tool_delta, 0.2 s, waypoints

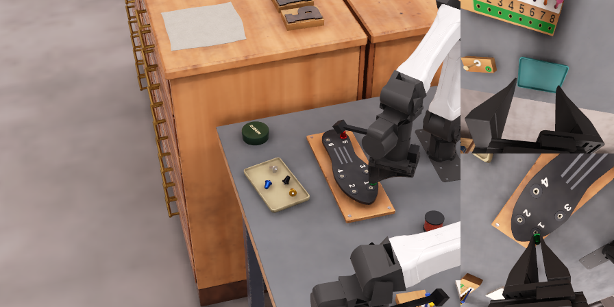R 252 1204 1277, 0 100 2, 39 -2 92, 11. L 207 1160 780, -1 100 4, 20 4 -98, 75. Camera 2048, -4 66 75, 100 6 0

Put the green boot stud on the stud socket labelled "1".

R502498502500497500490 L500500500500500500500
